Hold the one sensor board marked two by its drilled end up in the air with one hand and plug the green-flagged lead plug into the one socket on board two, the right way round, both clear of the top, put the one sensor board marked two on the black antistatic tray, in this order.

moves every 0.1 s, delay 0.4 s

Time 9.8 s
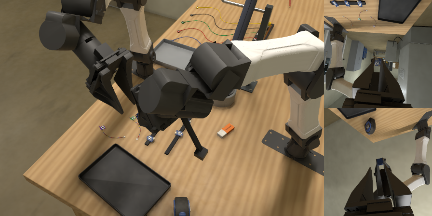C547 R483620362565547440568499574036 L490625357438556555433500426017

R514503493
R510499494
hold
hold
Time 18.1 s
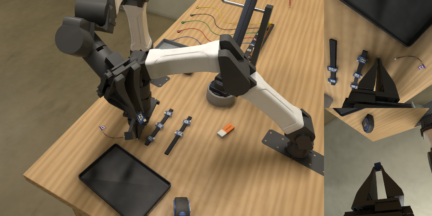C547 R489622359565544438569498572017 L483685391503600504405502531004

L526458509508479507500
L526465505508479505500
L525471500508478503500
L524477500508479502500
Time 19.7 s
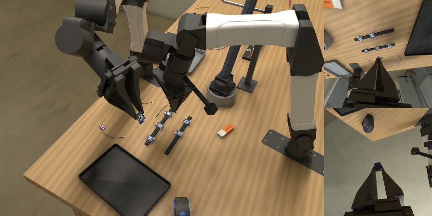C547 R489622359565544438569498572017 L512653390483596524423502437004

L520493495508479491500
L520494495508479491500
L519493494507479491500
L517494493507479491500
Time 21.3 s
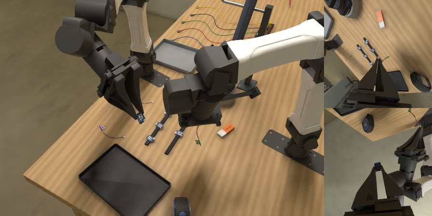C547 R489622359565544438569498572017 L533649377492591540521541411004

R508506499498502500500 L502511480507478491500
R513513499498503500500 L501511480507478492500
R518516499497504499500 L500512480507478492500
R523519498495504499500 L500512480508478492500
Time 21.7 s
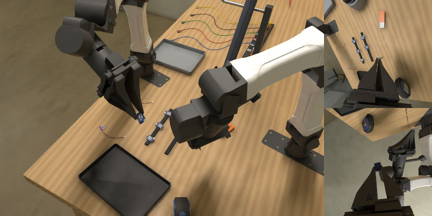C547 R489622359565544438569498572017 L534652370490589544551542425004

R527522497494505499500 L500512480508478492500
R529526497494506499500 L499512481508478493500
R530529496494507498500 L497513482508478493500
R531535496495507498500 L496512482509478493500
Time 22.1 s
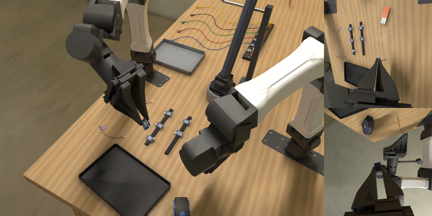C547 R494628358563542435572499569017 L535655362486587547573541445004

R531537495496507498500 L496512482509478493500
R531534495496506498500 L497512483509479493500
R529532494496506498500 L497512483509479493500
R526532496497505498500 L496511485510479493500
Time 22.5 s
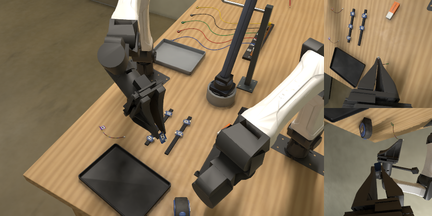C547 R503638356559537429576502565017 L534658355482585549587538467004

R522530498499504498500 L495509487510478493500
R516524500499503499500 L494508489510478492500
R512517500500503499500 L494507491510479493500
R507511501 L493504494510479494500
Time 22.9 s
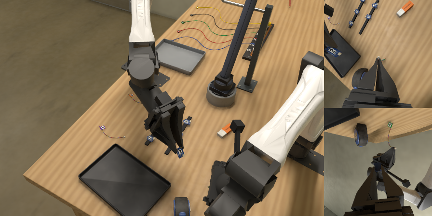C547 R516650353553530421582504557017 L533662348475582551595530498004

R504508501 L493500496510479495500
L493498498509480494500
R501507501501500500500 L493496500509480495500
L493493503507484497500
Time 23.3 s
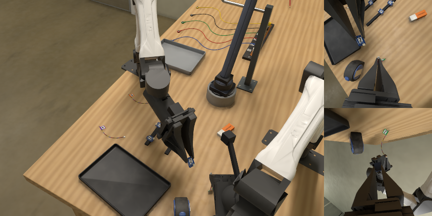C547 R521656353551528419584504554017 L531664344469580552595522523004

L493492506505489498500
L495493505503494499500
hold
hold
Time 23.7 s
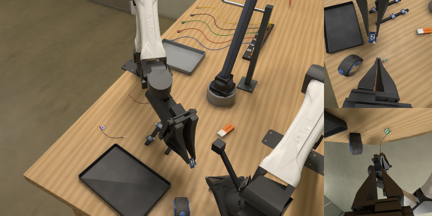C547 R521657352551528418584504554017 L529665343463576553587509548004

hold
hold
L492500508504501505500
L487502514507501508500
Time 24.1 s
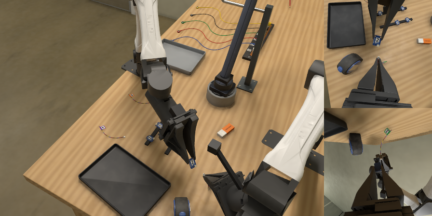C547 R521657352551528418584504554017 L527664344461575553582504556004

L485499515507501509500
L488495512505500507500
L492495508
hold
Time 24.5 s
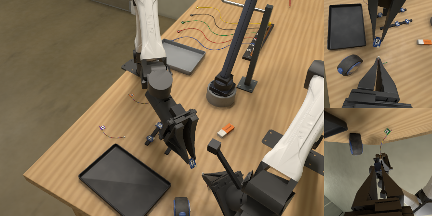C547 R521657352551528418584504554017 L525664346457572555583506556004

hold
hold
L498495504502500501500
L497493504503500502500
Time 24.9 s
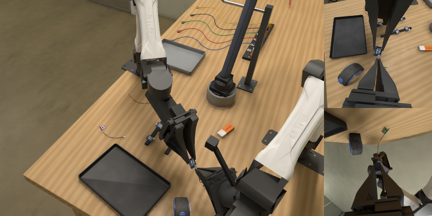C547 R521657352551528418584504554017 L522663349454567557582509556004

R501510502503500501500 L496489506504500503500
R501513504504499501500 L495485508505500505500
R501513504 L495485508
hold
hold
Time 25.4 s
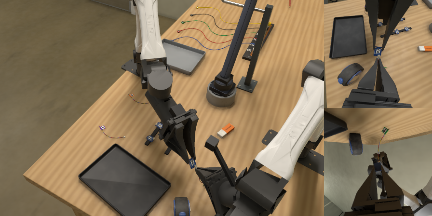C547 R521657352551528418584504554017 L522662349454567558582508556004

R502519505506500502500 L493479512508500507500
R502526507508499502500 L490471516511500509500
R502532509510499503500 L488464520514500511500
R503538511512499503500 L486456524517500513500
R503546514515499504500 L484447527521500515500
R503553517517499504500 L483438531524499518500
R503558520519499505500 L481431533526499519500
R503561522520499505500 L480427534528499521500
R503562522521499505500 L480427534
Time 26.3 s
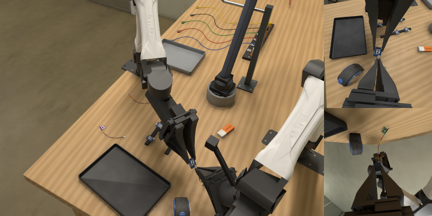C547 R522657353551528418584504554017 L522662350453566559583508556004

L480426533528498521500
hold
hold
R502555519518499505500 L481435530525499519500
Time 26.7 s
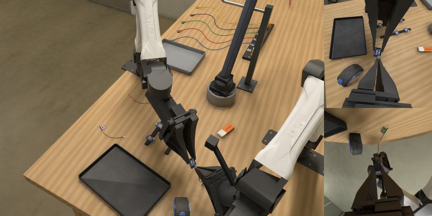C547 R522658353551528419584504554017 L522661350453565560583508556004

R502549516516499504500 L483444526521499516500
R502542513514499504500 L485452523518499514500
R501536511511500503500 L487461519515499512500
R501528508508500502500 L489471514511499509500
R501519506506500501500 L491480510507500506500
R500513504504500501500 L494487506504500504500
R500508502502500501500 L496493503502500503500
R500505501501500500500 L497497501500500501500
R500502501500500500500 L499500498499500500500
R501499501499500500500 L500503497498500499500
R501497500 L501505496497500499500
L501506496
R500497500 L501506497497500498500
hold
L501506496
R501496500498500500512
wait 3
R498497503499500500500 L500504497498500499500
R491496514500500500500 L500503498499500499500
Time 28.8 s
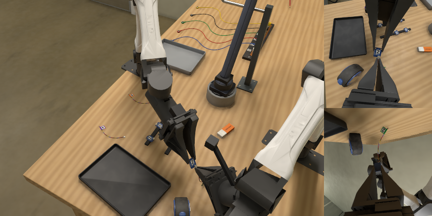C547 R521657352551527418584505554029 L522663349454567558582508556004

R484494528501499500500 L499499499
R475488540 L493489499495500498500
R471482545 L486479499489499495500
R474482543 L474473500482499494500
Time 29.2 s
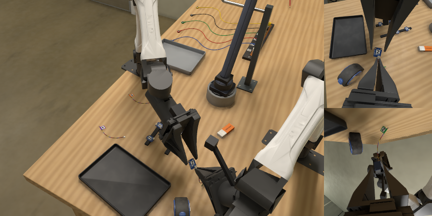C547 R521656353550527418584505553029 L522663349454568557582509556004

R480487536 L466473502479499494500
R488496524 L462482504481498491500
L462492505482498489500
L460497504482498488500
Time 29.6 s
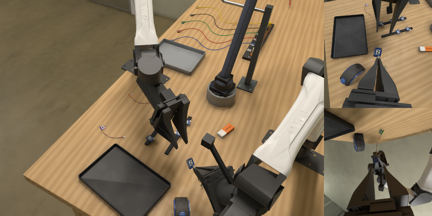C547 R512651366551526418584504553029 L519660349457574552582509556004

L459501502482498489500
L458504500482498489500
L460506498482498489500
L462509494482498489500
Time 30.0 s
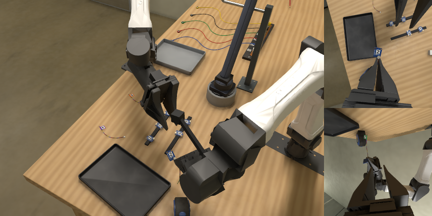C547 R508648373551527418584504554029 L507654350463587534583513555004

L467510492484498490500
L479508494489499493500
hold
hold
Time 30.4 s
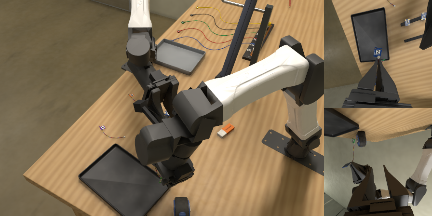C547 R508648373551527418584504554029 L492654350474596511583516553004

L498504501500499499500
hold
hold
hold
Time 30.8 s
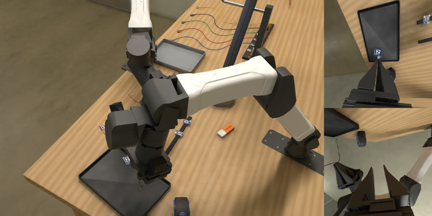C547 R508648373551527418584504554029 L483656347482598496584517551004

hold
hold
hold
L497512504500499497500
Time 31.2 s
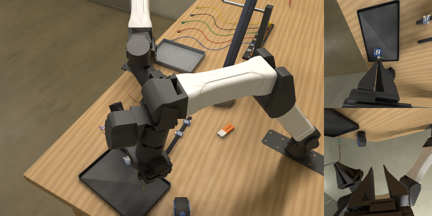C547 R508648373551527418584504554029 L483656348482598496584517552004

L496522507502498494500
L494533510503497490500
L492540511503496489500
L490540512504496490500
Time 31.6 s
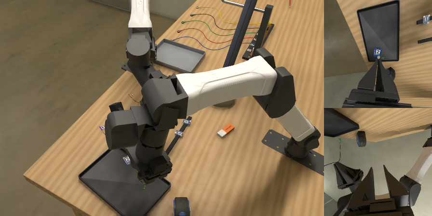C547 R508648373551527418584504554029 L483656348482598496584517552004

L490538512504496492500
L494535511504497492500
L499533511503498493500
L500525509
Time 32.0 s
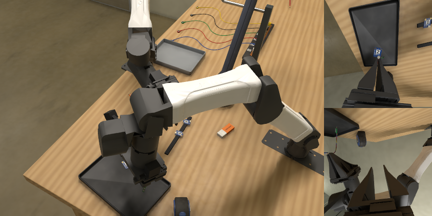C547 R508648373551527418584504554029 L481667351493600499583506555004

L498517507501499499500
L499515505
L500514505
L500508504
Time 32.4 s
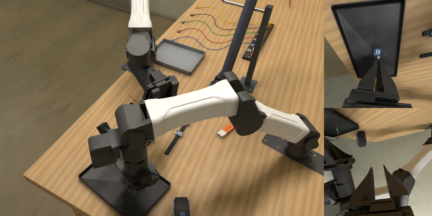C547 R508648373551527418584504554029 L479678354501600503582497558004

hold
hold
hold
L500505502501500499500
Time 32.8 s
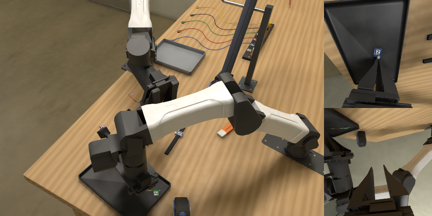C547 R508648373551527418584504554029 L479682355502600503581497558004

L501509501501500498500
hold
hold
L500506501
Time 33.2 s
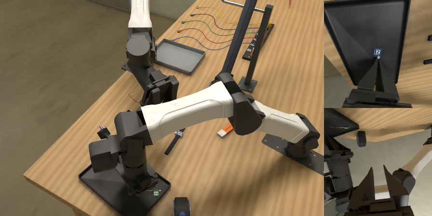C547 R508648373551527418584504554029 L479683355502600503581497558004

hold
hold
L500506502501500499511
hold
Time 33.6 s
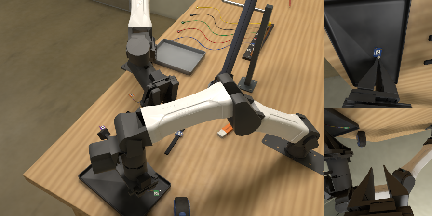C547 R508648373551527418584504554029 L479684355503600503581496558004

hold
hold
L501504501
L506491497
L513477496500500500500
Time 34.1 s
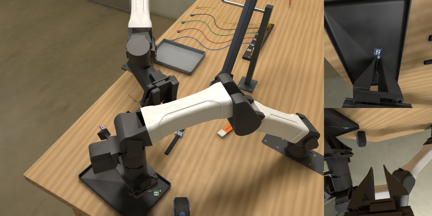C547 R508648373551527418584504554029 L479684355503600503581496558015

L522465496
L530457498499500504500
L534460500
L535469503
L524482502
L513492501
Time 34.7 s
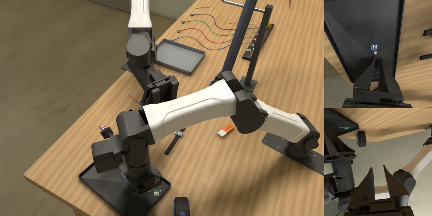C547 R508648373551527418584504554029 L484680354505600503581494558015

hold
hold
hold
hold
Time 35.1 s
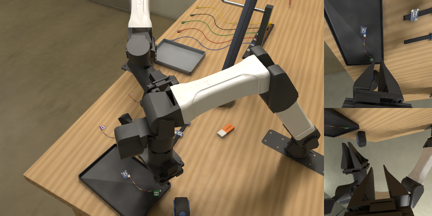C547 R508648373551527418584504554029 L495669355501600503581497559015

hold
hold
hold
hold
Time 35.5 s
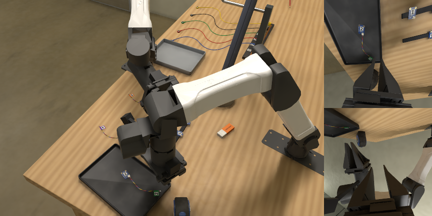C547 R508648373551527418584504554029 L496669355502600503581497559015

hold
hold
hold
hold
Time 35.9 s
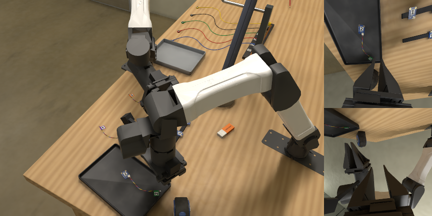C547 R508648373551527418584504554029 L496669355502600503581497559015

hold
hold
hold
hold
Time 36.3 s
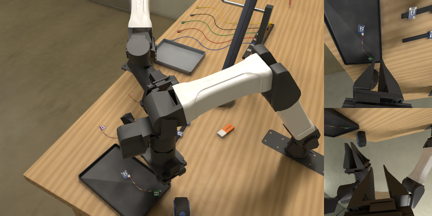C547 R508648373551527418584504554029 L496669355502600503581497559015

done
